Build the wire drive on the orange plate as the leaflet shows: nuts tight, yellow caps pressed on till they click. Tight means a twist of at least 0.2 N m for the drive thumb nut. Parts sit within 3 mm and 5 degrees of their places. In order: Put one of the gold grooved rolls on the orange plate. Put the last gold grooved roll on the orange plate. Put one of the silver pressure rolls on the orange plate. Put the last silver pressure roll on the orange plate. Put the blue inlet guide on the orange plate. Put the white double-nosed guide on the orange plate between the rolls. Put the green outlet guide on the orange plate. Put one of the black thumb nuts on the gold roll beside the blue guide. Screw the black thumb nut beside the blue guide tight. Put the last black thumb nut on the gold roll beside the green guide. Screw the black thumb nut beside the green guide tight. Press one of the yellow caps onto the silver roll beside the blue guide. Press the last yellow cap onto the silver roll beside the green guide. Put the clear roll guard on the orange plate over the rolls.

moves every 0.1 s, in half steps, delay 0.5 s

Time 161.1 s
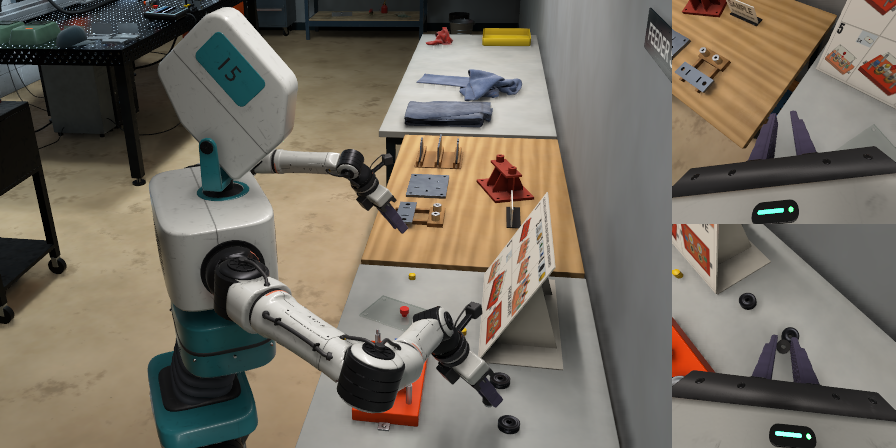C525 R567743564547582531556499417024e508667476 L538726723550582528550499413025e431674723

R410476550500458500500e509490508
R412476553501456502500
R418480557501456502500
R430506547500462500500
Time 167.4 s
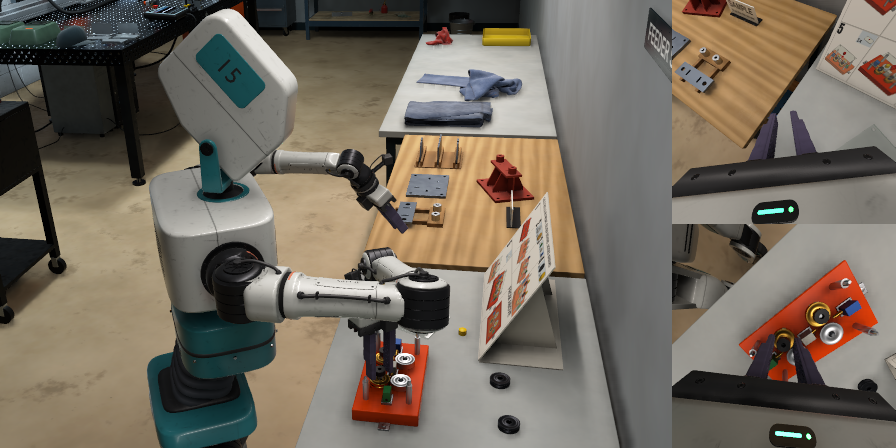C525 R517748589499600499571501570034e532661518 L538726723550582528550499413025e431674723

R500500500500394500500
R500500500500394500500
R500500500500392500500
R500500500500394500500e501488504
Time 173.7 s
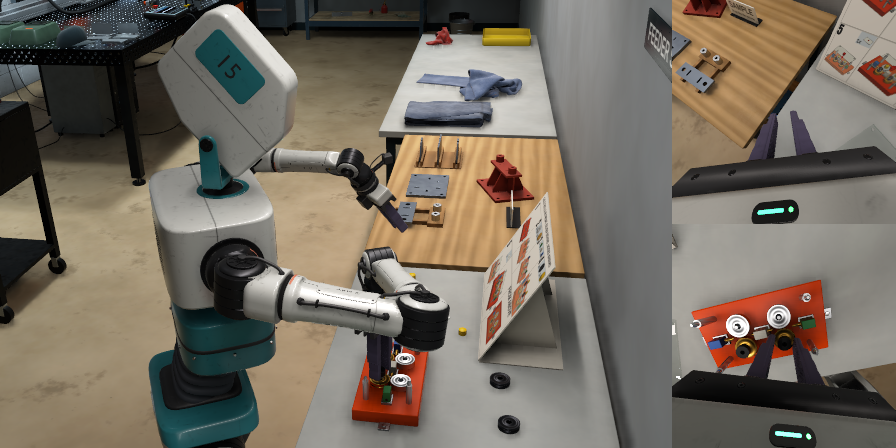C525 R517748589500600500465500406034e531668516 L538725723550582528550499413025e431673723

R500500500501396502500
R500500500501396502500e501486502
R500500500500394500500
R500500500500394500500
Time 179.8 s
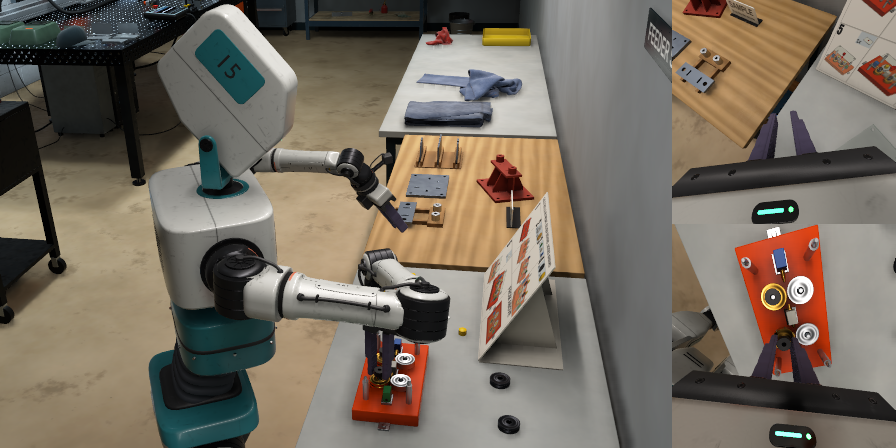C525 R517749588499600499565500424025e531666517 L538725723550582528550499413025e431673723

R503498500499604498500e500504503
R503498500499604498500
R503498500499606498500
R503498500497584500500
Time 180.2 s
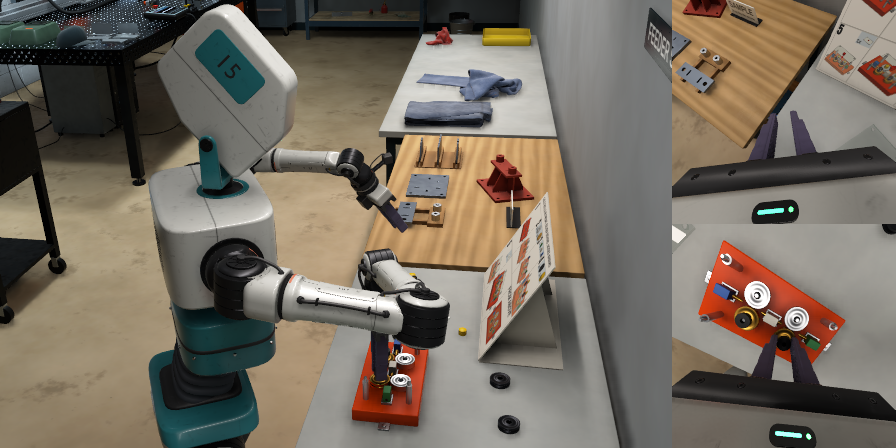C525 R517749589499600500500500400025e531669516 L538725723550582528550499413025e431673723

R503498500497542500500
hold
hold
R503498500500500500515
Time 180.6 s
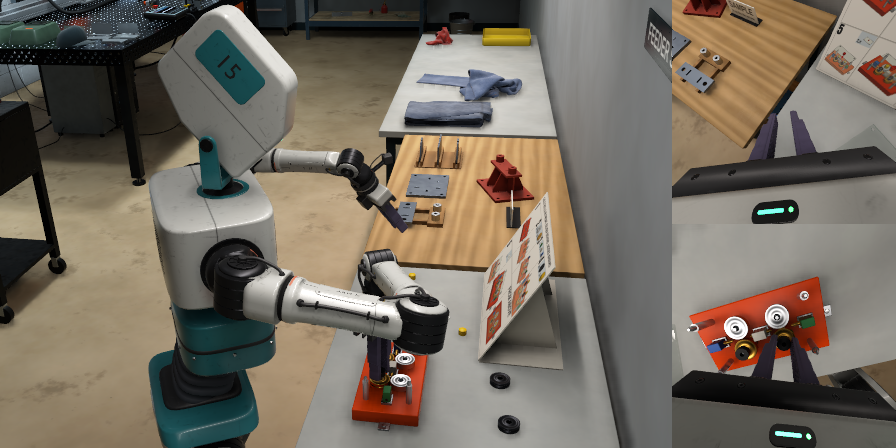C525 R517749589500600500427500431025e530671515 L538725723550582528550499413025e431673723

R503498500500500500509
hold
hold
R497502500498494501500
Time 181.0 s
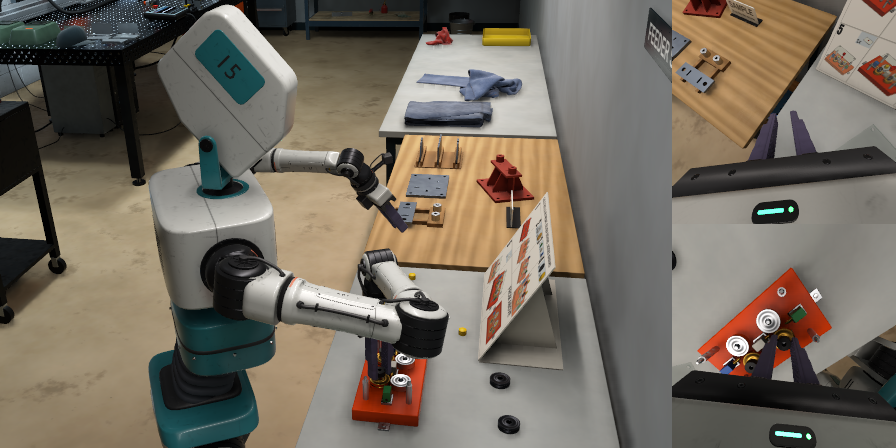C525 R517749589500600500416500446025e530672515 L538725723550582528550499413025e431673723

R497502500500458500500
R500500500500418500500
R500500500500400500500e502482506
R500500500500396500500
R500500500500394500500
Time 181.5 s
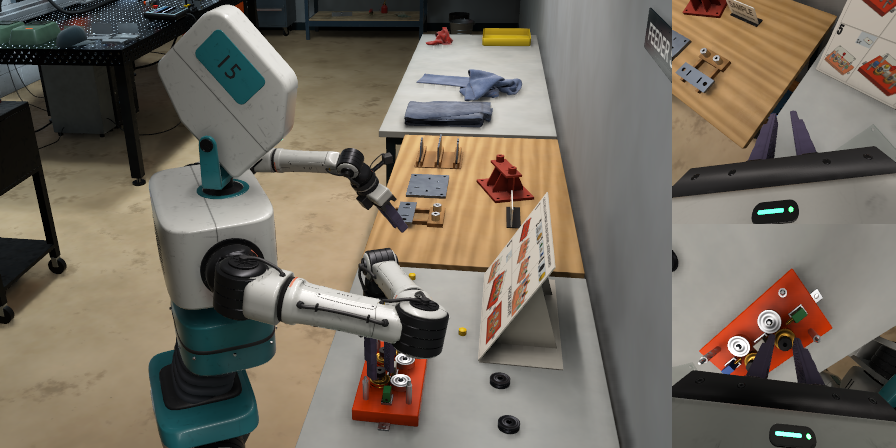C525 R517749589500600500416500446034e530672516 L538725723550582528550499413025e431673723

R499500498501394502500
R500500500501396502500
R500500500500396500500e502484506
R500500500500394500500
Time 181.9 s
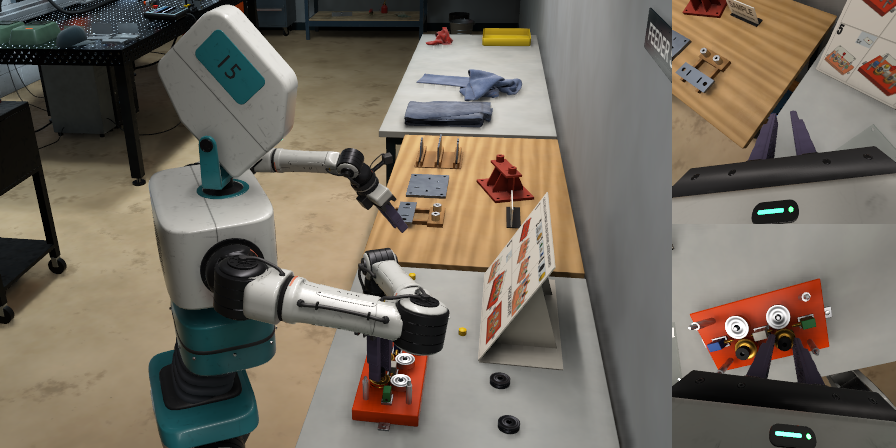C525 R517749589500600499463499407034e531669516 L538725723550582528550499413025e431673723

R500500500500396500500
R500500500500396500500
R500500500501396502500
R500500500501396502500e501484502
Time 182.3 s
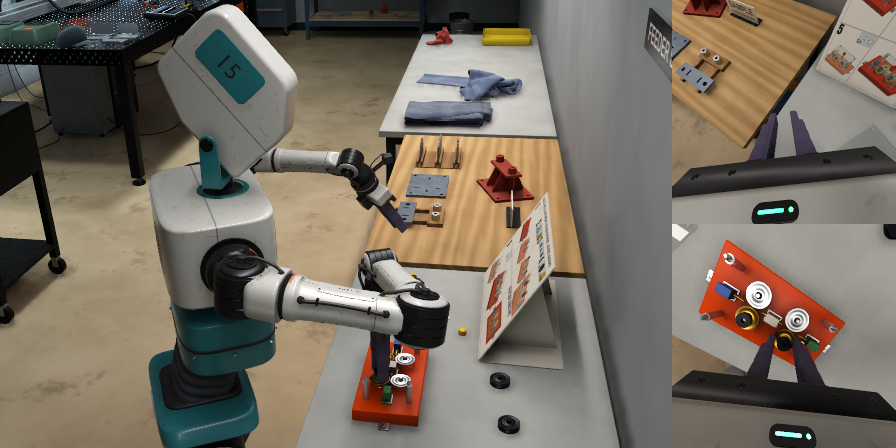C525 R517749589500600500542500409034e531666517 L538725723550582528550499413025e431673723

R500500500500396500500
R500500500500394500500
R500500500500394500500
R500500500498396501500
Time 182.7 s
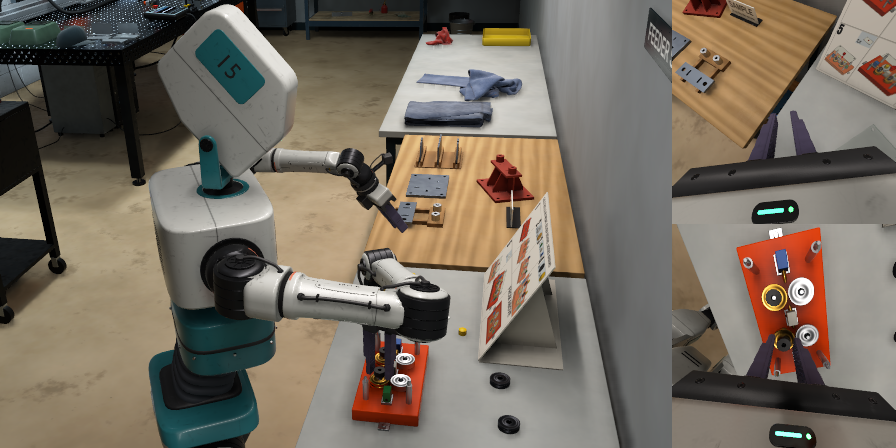C525 R517749589500600500597500477034e531665517 L538725723550582528550499413025e431673723

R500500500498396501500e501488504
R500500500501396502500
R500500500501396502500
R500500500500396500500
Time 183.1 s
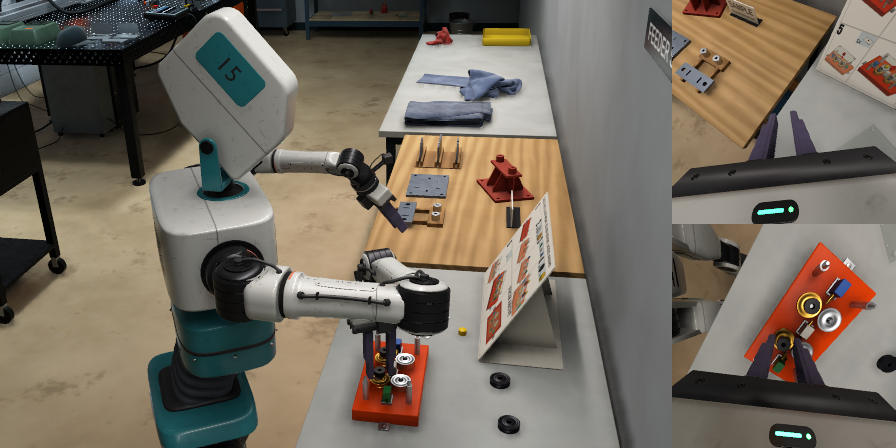C525 R517749589500600500588500547034e532662518 L538725723550582528550499413025e431673723

R500500500500394500500e502486506
R500500500500394500500
R500500500500396500500
R500500500500396500500
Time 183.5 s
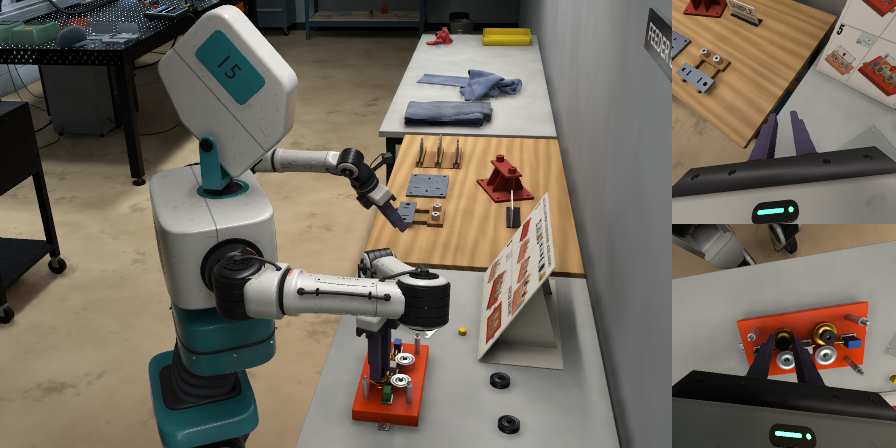C525 R517749589500600500528500596034e532660518 L538725723550582528550499413025e431673723

R500500500500396500500
R500500500500396500500
R500500500498400501500e501490507
R500500500498436501500
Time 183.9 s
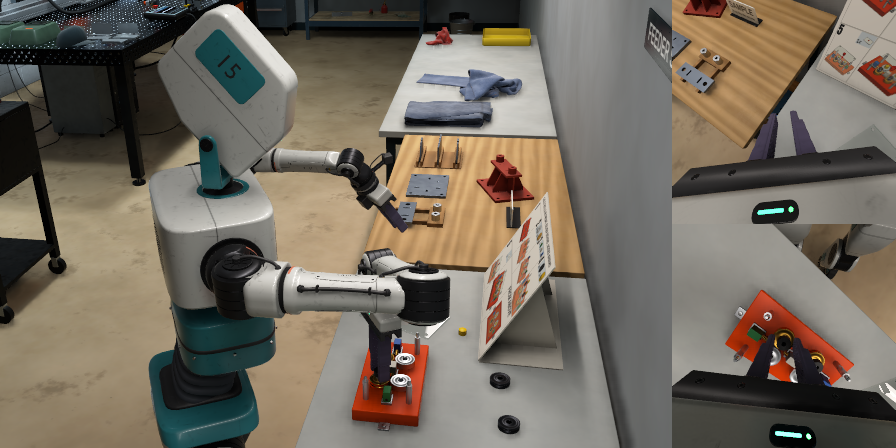C525 R517749589500600500449500586034e532658519 L538725723550582528550499413025e431673723

R500500500500478500500
hold
hold
R500500500500500500466
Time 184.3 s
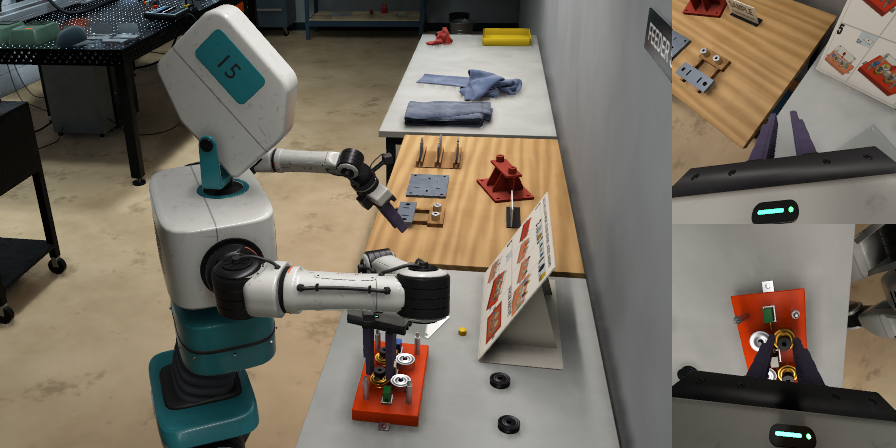C525 R517749589500600500403500523034e532657520 L538725723550582528550499413025e431673723

hold
hold
hold
hold
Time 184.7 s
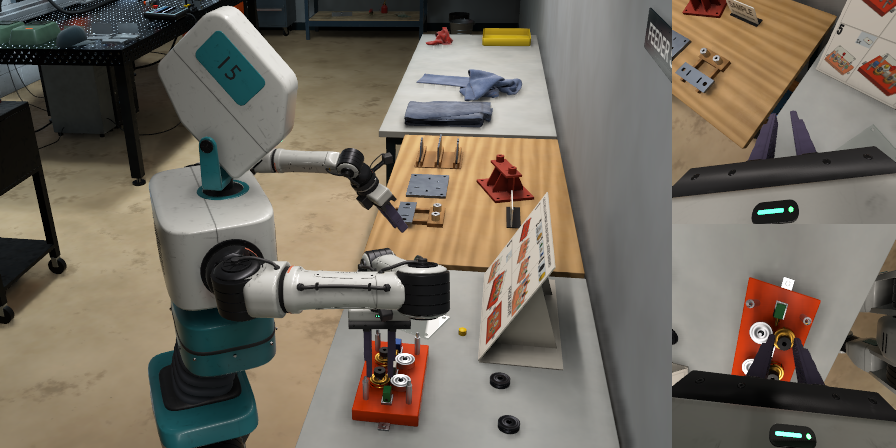C525 R517749589500600499400500504034e532656520 L538725723550582528550499413025e431673723

hold
R502500499500506500500
R502500499500540500500
R502500499500582500500
R500500500500602500500
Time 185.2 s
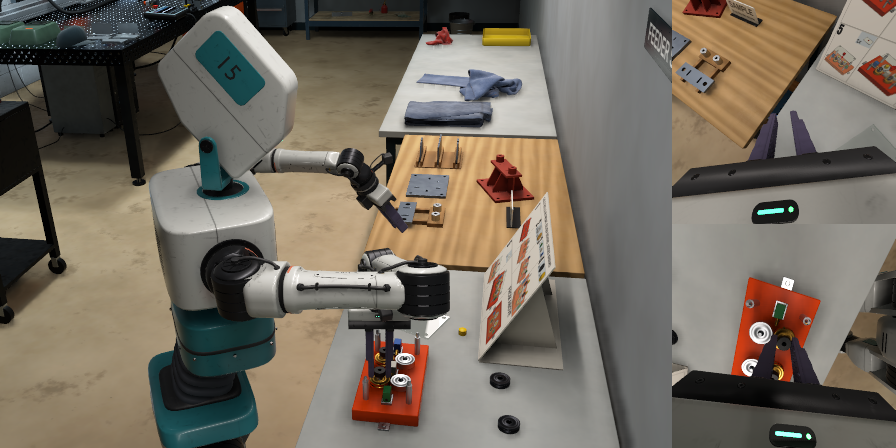C525 R517749589500600499400500504025e532657520 L538725723550582528550499413025e431673723

R500500500499604498500e501502502
R500500500499604498500
R500500500499604498500
R500500500499604498500
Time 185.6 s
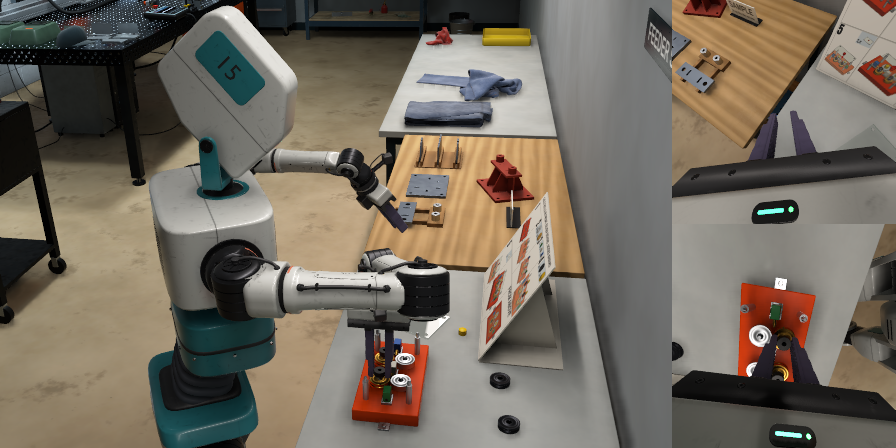C525 R517749589500600500407500536025e532657519 L538725723550582528550499413025e431673723

R500500500499604498500e500506500
R498500501499604498500
R498500501499606498500
R498500501500606500500e498504501
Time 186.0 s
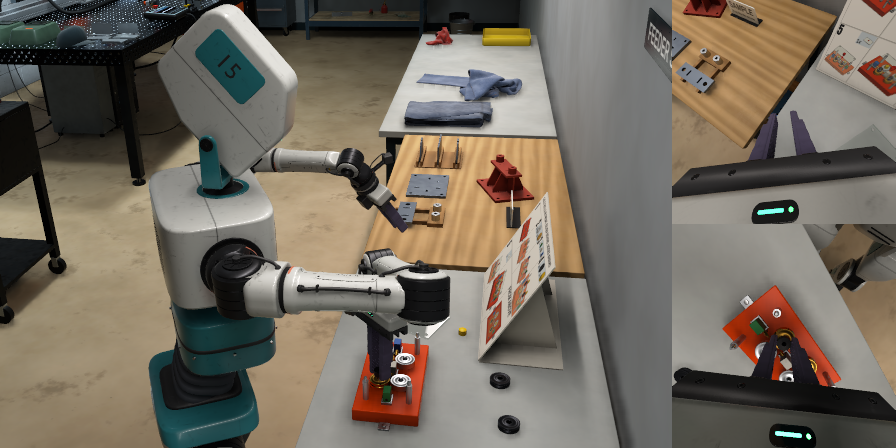C525 R517749589500600500471500596025e532659519 L538725723550582528550499413025e431673723

R500500503500604500500
R500500503500604500500
R500500503500604500500
R500500503500604500500
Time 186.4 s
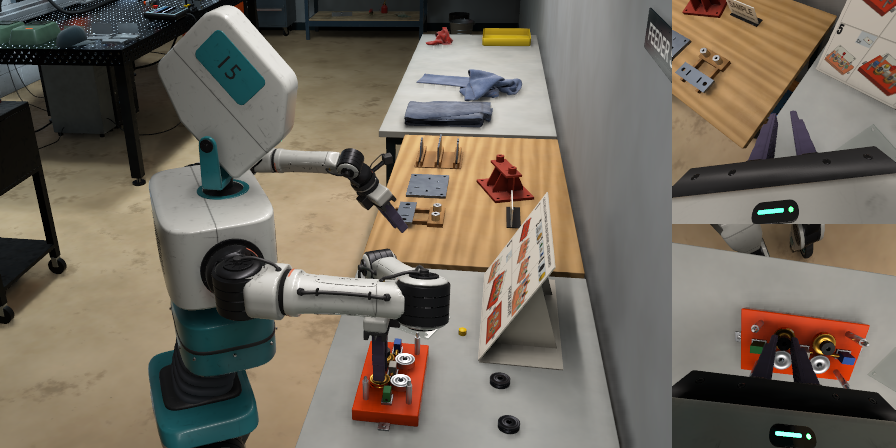C525 R517749588500600500540500592025e532661518 L538725723550582528550499413025e431673723

R500500503500606500500e500504500
R501498504500606500500
R501498504500604500500
R502498503499604498500
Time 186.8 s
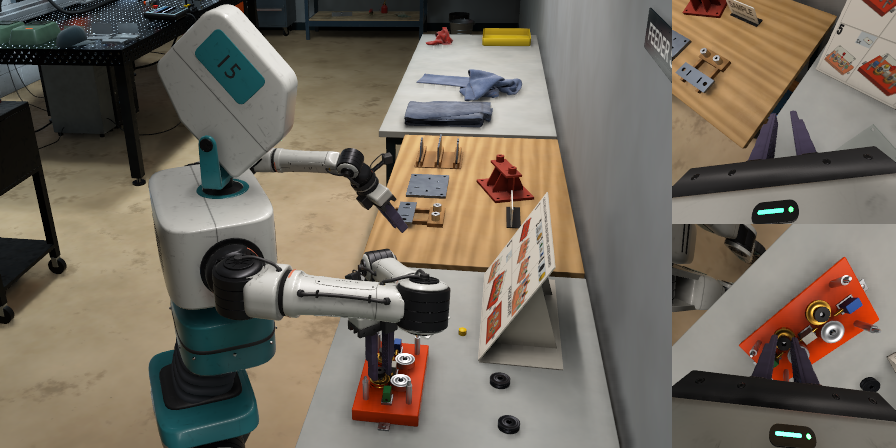C525 R517749588500600499597500525025e532663518 L538725723550582528550499413025e431673723

R502498503500606497500
R502498503500606497500
R502498503499604498500e500506500
R502498503499604498500
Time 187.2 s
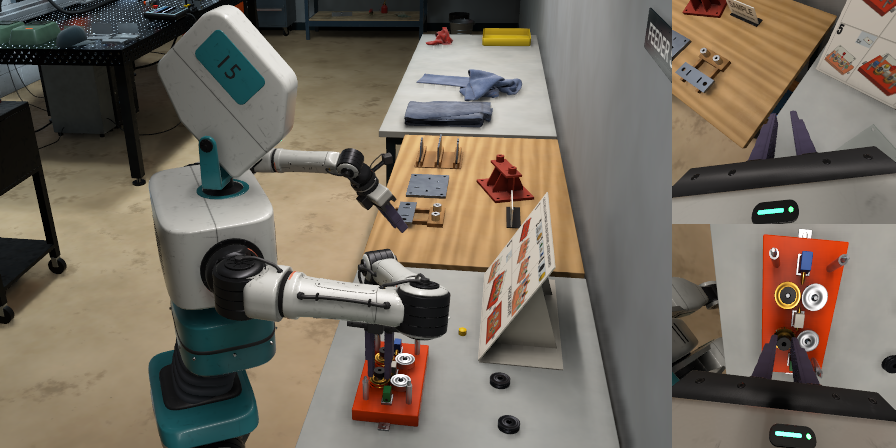C525 R517749588499600499590500456025e531665517 L538725723550582528550499413025e431673723

R504498502499604498500
R504498502499604498500
R503498500498606497500e500506503
R503498500498606497500
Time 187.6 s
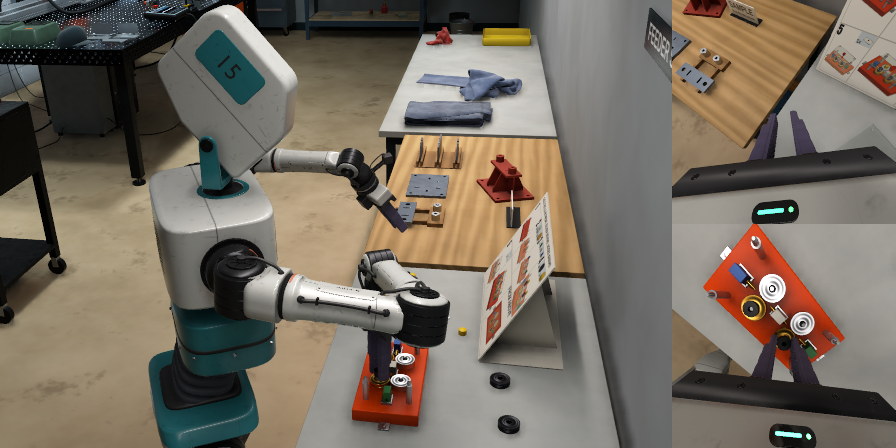C525 R516749589499600500530500405025e531667516 L538725723550582528550499413025e431673723

R503498500499600498500
R503498500500564500500
R503498500500522500500
hold
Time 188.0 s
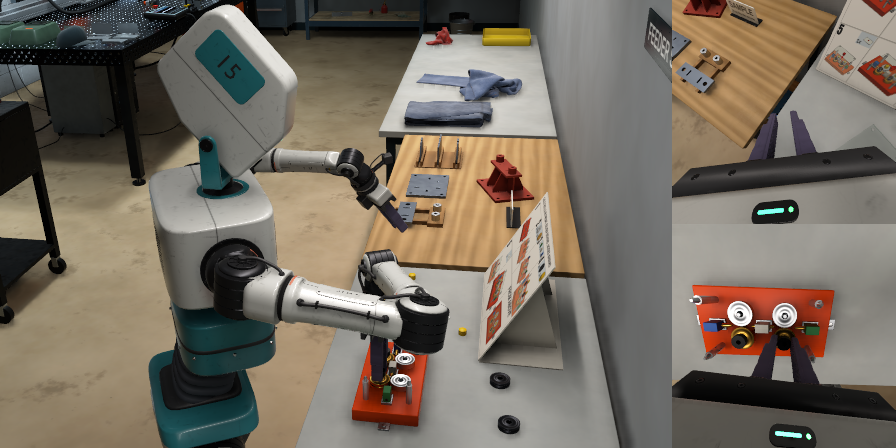C525 R516749589500600500443500418025e531670516 L538725723550582528550499413025e431673723

hold
R503498500500500500514
R503498500500500500509
hold
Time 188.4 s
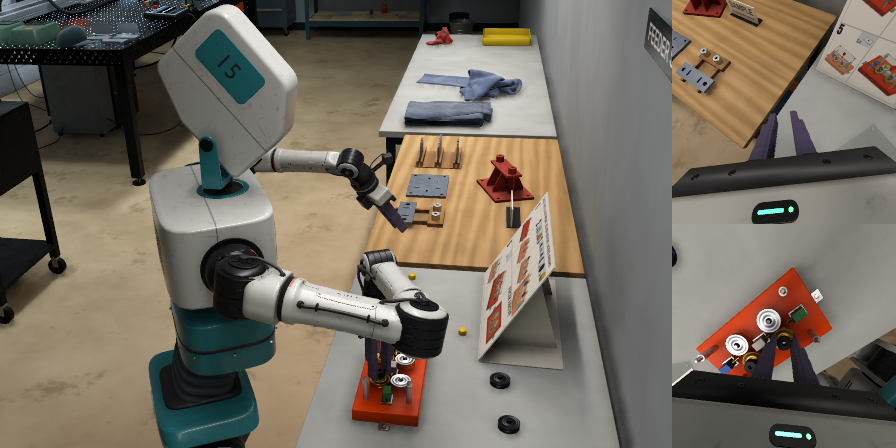C525 R517749589500600500416500446025e530672516 L538725723550582528550499413025e431673723

hold
R500500500498480501500
R499500498498438501500
R499500498500406500500e502484503
R498500501500396500500
R498500501500394500500
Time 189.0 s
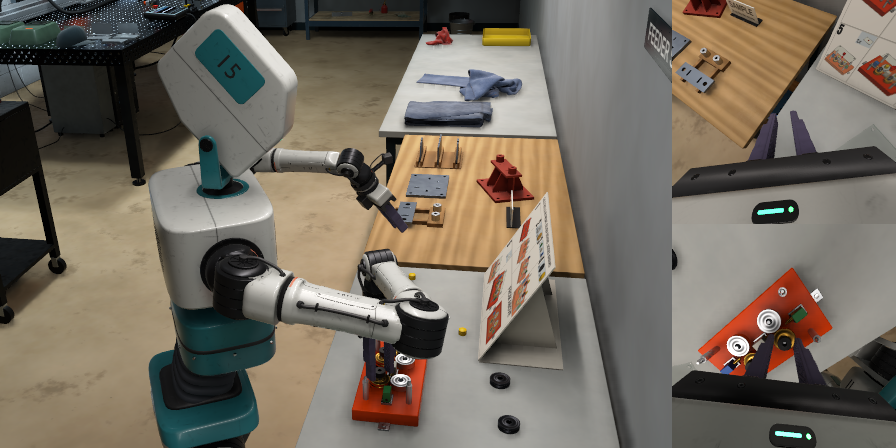C525 R517749589500600500416500446034e530672515 L538725723550582528550499413025e431673723

R500502500501394502500
R499502498501396502500e502484499
R500500500500396500500
R500498500500396500500
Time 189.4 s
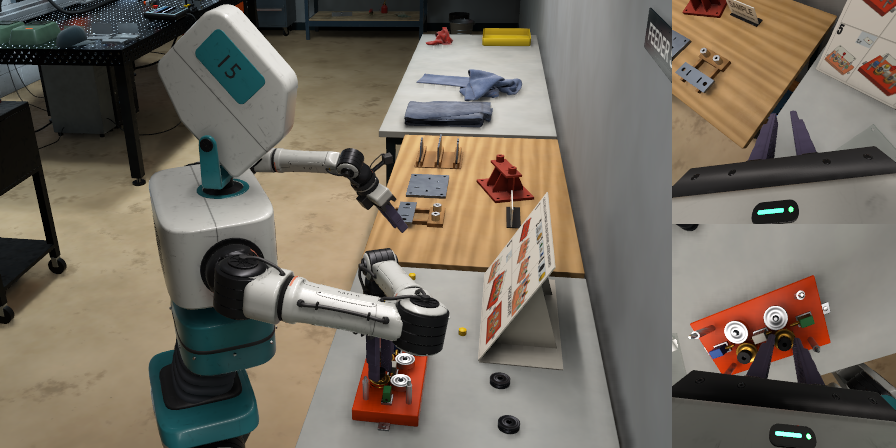C525 R517749589500600499454499411034e531669517 L538725723550582528550499413025e431673723

R500500500501396502500
R502500499501396502500
R502500499500396500500
R500500500500396500500e501484507
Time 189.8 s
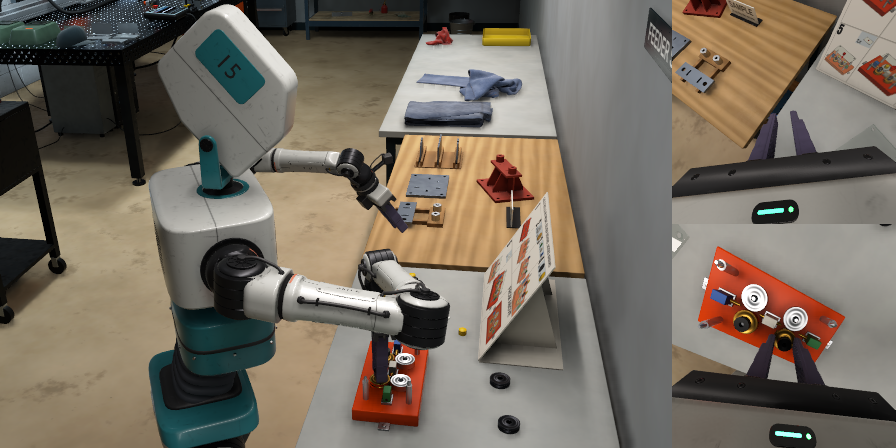C525 R517749589500600499533500405034e531666517 L538725723550582528550499413025e431673723

R498500501500394500500
R500500500500394500500
R500500500501396502500
R500500500500396503500
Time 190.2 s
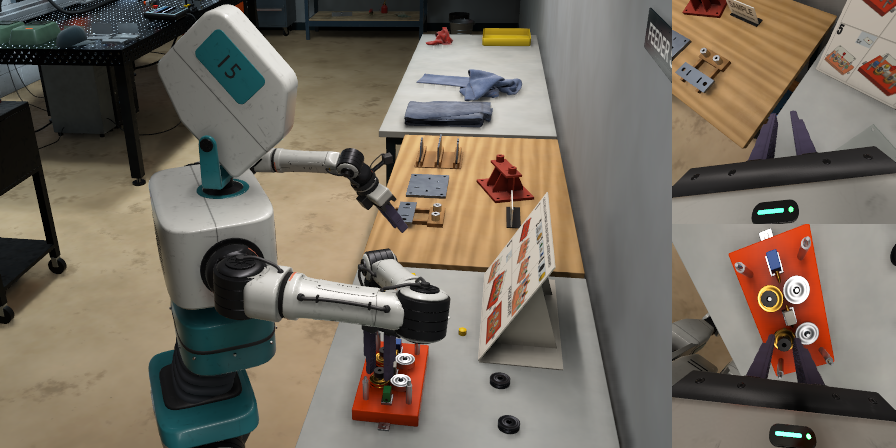C525 R517749589500600500591500458034e531665517 L538725723550582528550499413025e431673723

R500500500498396501500e502486506
R500500500500396500500
R500500500500396500500
R500500500500396500500
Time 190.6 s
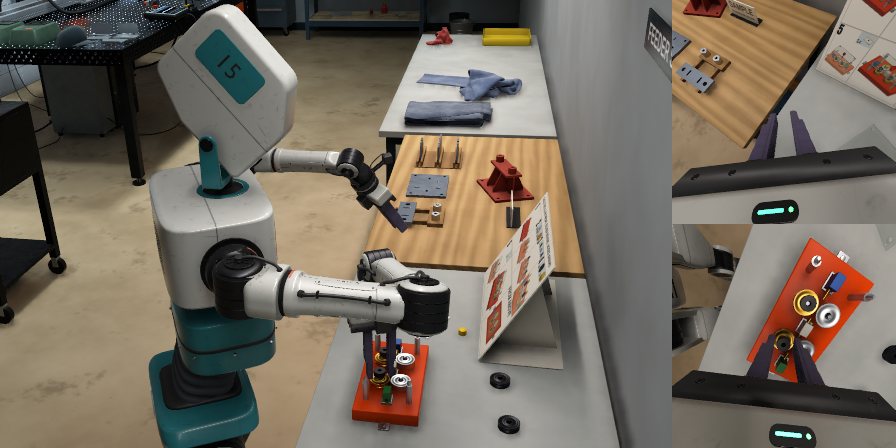C525 R517749589500600500593500537034e532662518 L538725723550582528550499413025e431673723

R500500500501396502500
R500500500501396502500e501488504
R500500500500396500500
R500500500500394500500
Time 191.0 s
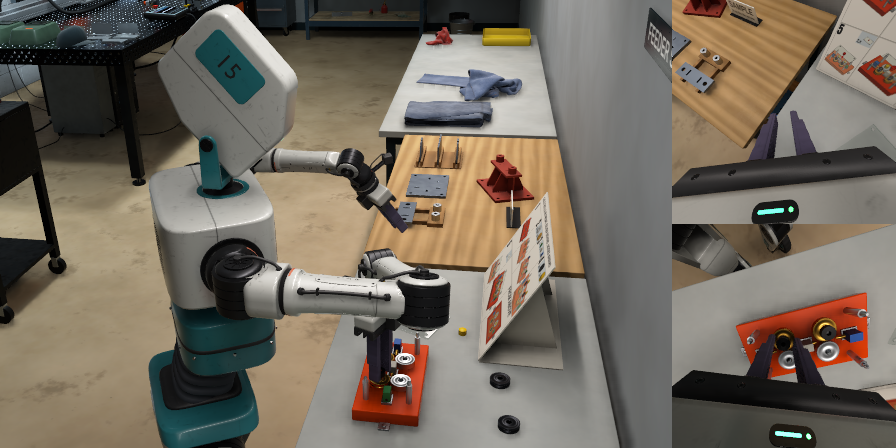C525 R517749589500600499537501593034e532660519 L538725723550582528550499413025e431673723

R500500500500394500500
R500500500500396500500
R500500500500396500500
R500500500500416500500e501488504
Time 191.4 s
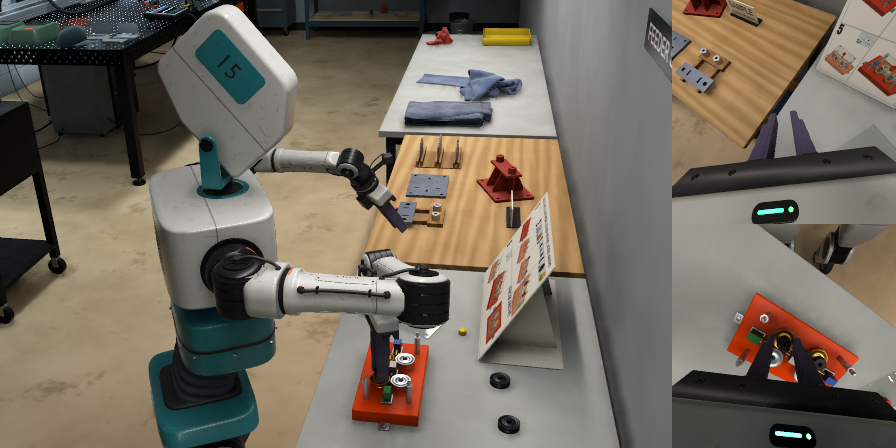C525 R517749589500600500459500591034e532658519 L538725723550582528550499413025e431673723

R500500500500458500500
hold
hold
R500500500500500500466
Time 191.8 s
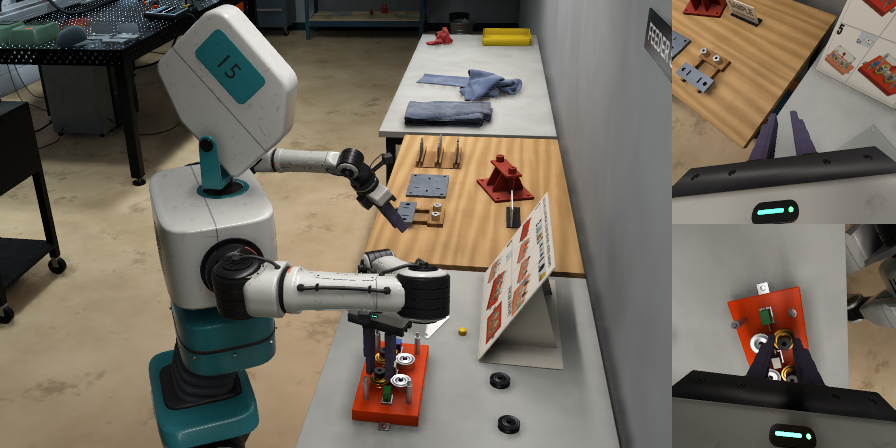C525 R517749589500600500403500523034e532657519 L538725723550582528550499413025e431673723

hold
hold
hold
hold
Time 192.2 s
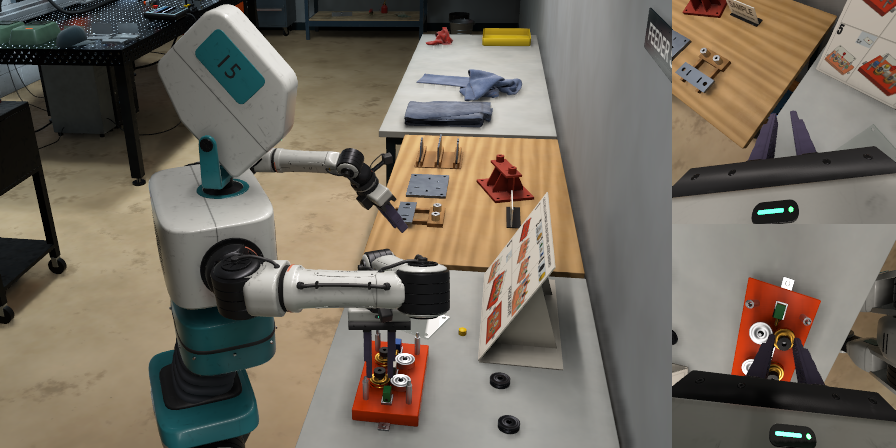C525 R517749589500600500400500504034e532656520 L538725723550582528550499413025e431673723

hold
R500500500500506500500
R500500500500542500500
R500500500500582500500
R500500500500600500500
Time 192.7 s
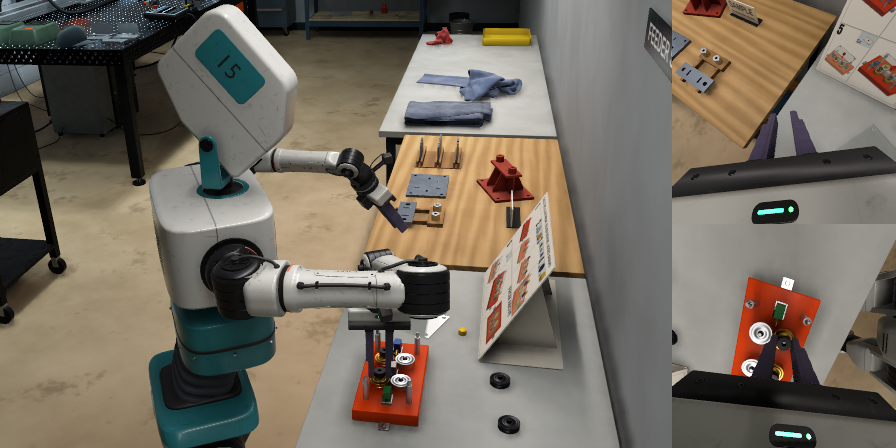C525 R517749589500600500400500504025e532656520 L538725723550582528550499413025e431673723

R500500500499604498500
R500500500499604498500e500504500
R500500500500604500500 Le502500499
R500500500499604498500
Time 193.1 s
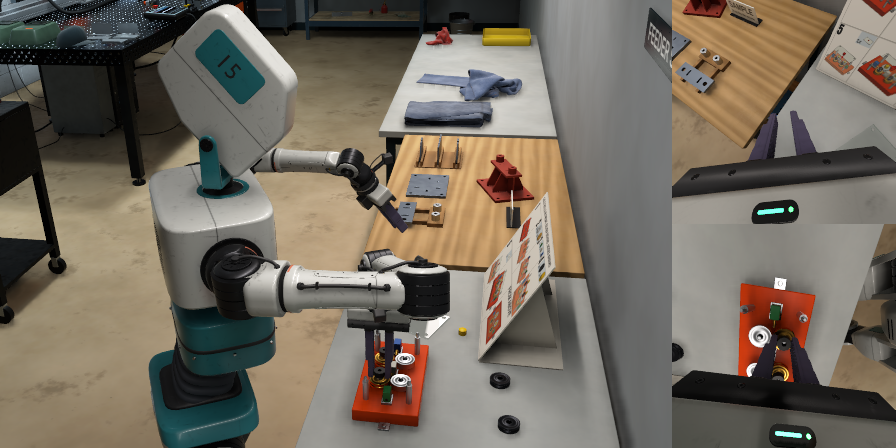C525 R517749589500600500407500536025e532657519 L538725723550582528550499413025e431673723

R500500500499604498500
R500500500500606500500
R498500501500606500500
R498500501500604500500
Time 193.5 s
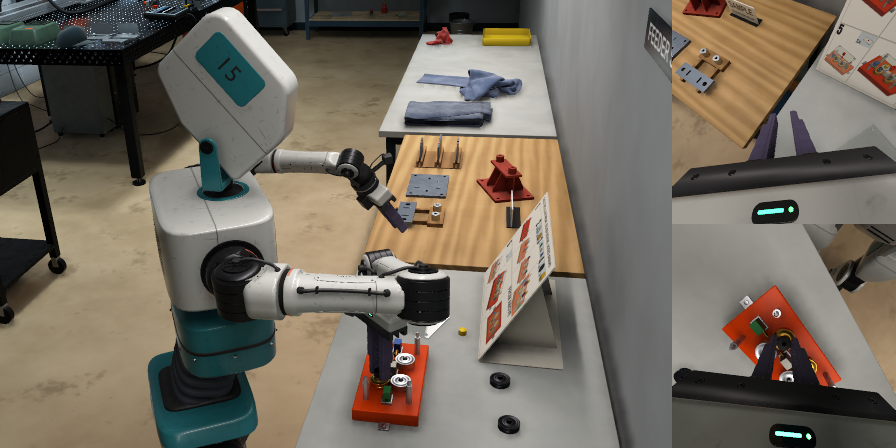C525 R517749589500600500461500592025e532658519 L538725723550582528550499413025e431673723

R500498503500604500500
R500498503500604500500e500504500
R500498503500604500500
R500498503500606500500
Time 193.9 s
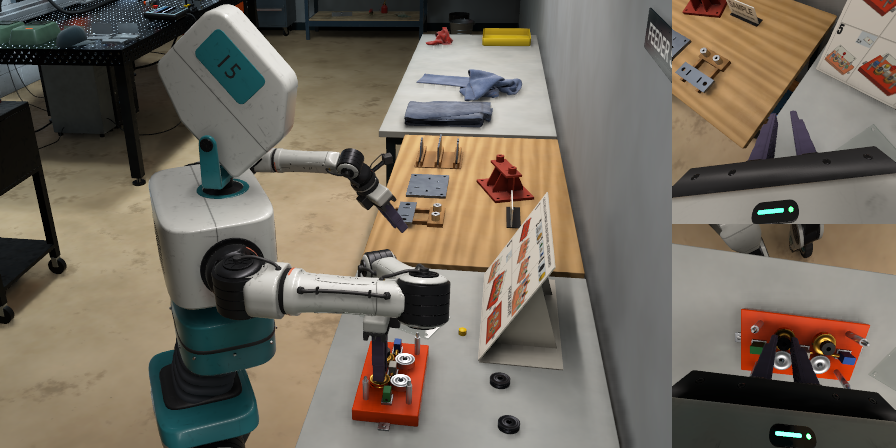C525 R517749588500600500549500587025e532661518 L538725723550582528550499413025e431673723

R500498503500606500500
R500498503500604500500
R502498503500604500500e500502503
R502498503499604498500
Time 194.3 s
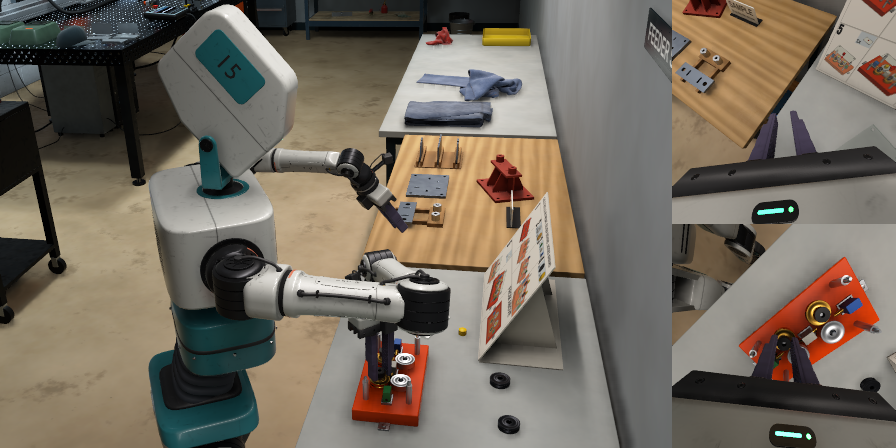C525 R517749588500600500597500525025e532663518 L538725723550582528550499413025e431673723

R502498503499604498500
R502498503499606498500
R502498503499606498500
R502498503499604498500
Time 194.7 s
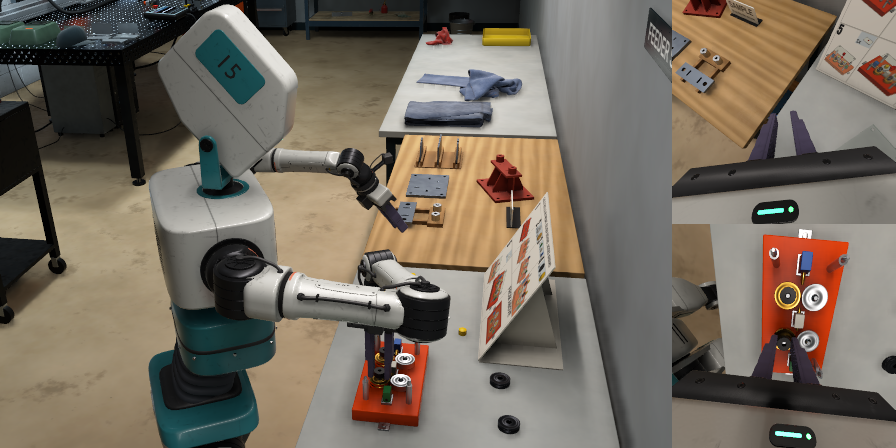C525 R517749588500600500590500456025e531665517 L538725723550582528550499413025e431673723

R504498502499604498500e500504500
R503498500499606498500
R503498500499606498500
R503498500499604498500
